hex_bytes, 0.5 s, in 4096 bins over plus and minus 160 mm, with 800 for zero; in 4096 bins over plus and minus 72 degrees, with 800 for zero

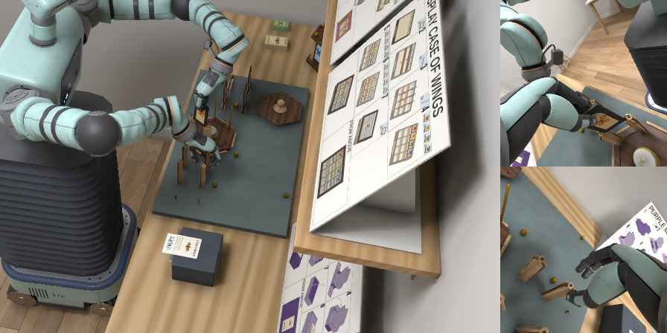R -17 1245 1079, 0 100 1, 99 0 -17, 30, tips 12 18 104, 21 61 106, 6 61 105. L -32 1179 1227, -7 100 3, 53 1 85, 0, tips 13 -32 105, 21 -43 106, 5 -46 105. Base. Camera 2199, 7 76 65, 100 -9 0

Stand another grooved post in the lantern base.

7F97F99777FA7F3806DA87FF86C8007F776D80180078580183B81AA8580376B801FFF800800800800800800800800800800800800
